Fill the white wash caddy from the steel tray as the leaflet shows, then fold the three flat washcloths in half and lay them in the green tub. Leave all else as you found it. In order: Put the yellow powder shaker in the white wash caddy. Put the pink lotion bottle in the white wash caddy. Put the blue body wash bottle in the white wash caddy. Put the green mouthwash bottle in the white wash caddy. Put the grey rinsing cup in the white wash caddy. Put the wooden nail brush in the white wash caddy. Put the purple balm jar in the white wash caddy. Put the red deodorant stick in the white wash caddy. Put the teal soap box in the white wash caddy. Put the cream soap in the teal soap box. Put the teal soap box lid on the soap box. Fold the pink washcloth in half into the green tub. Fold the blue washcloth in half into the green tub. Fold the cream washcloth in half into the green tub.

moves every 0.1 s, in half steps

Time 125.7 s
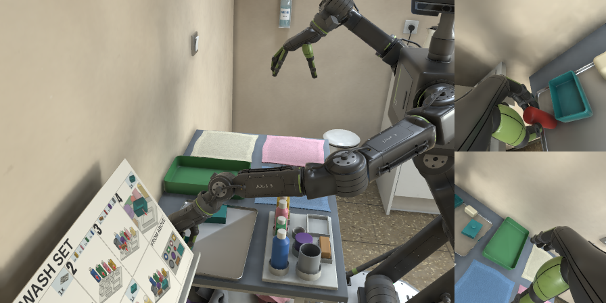C528 R551596553500600500401500516096t515488623i521606624m504606625r487607622l472604602e594558624 L470688463495599488600505501021t515472624i524436625m507436625r490460563l479460557e570623455

Lm499504499r500500497l501500498
Lr500500497l500500498
Lt501490498r500500497l500500498
L504492501i500506498r500499497l500500498
L506484503m500504498l500499498e500488497
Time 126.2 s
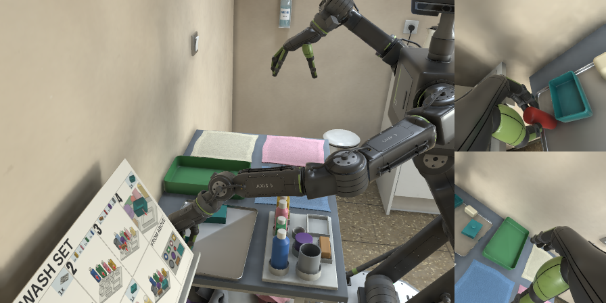C528 R551596553500600500401500516096t515488623i521606624m504606625r487607622l472604602e594558624 L470688463495599488600505501021t515472624i524436625m506436625r490459558l479460553e570623455

L506474503t501489497r500499498l500499498
L507466501l500499498
L511460502m500504499r499499499
L514452505i498506498l500499499
L524450509500496500500t501489497i498507498r500499499
